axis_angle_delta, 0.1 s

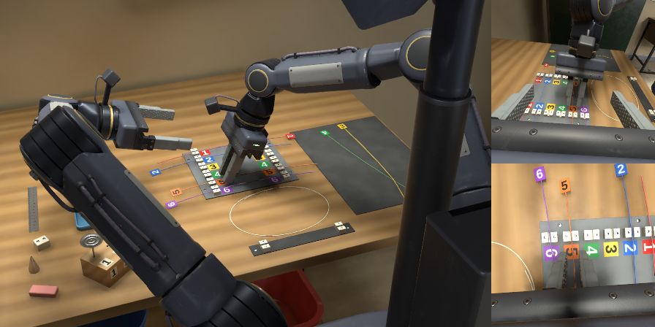R 562 45 20, 7 36 -93, 100 1 7, 16. L 571 142 140, 0 -95 -31, -100 0 1, 110. Base. Camera -548 407 807, 79 -29 -55, -35 -94 -1

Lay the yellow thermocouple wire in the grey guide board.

right position: 0.0 0.0 -0.1
left position: 0.0 0.0 0.0
base: 0.0 0.0 0.0
